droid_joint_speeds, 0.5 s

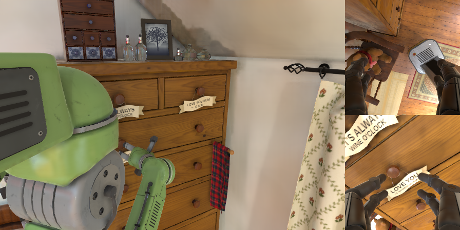R joints 3 -12 31 107 73 -73 101, 601 -32 1226, 73 67 -16, 51 -69 -51, 59, tips 18 -38 147, 18 38 147, -18 38 147, -18 -38 146. L joints 3 -61 81 105 110 164 160, 335 210 1087, 10 -6 -99, -56 -83 -1, 126, tips 18 74 147, 18 -74 147, -18 -74 147, -18 74 147. Torso joints 838. Camera -129 -388 1608, 93 25 -28, 26 -96 1

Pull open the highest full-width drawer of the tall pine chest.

[-0.24, 0.31, 0.26, -0.19, -0.19, -0.83, -0.11, 0.53, 0.000, 0.000, 0.000, 0.000, 0.000, 0.000, 0.000, 0.000, 0.000, 0.000, 0.000, 0.000, 0.00, 0.00, 0.00, 0.00, 0.00, 0.00, 0.00, 0.00, 0.000, 0.000, 0.000, 0.000, 0.000, 0.000, 0.000, 0.000, 0.000, 0.000, 0.000, 0.000, 0.000]
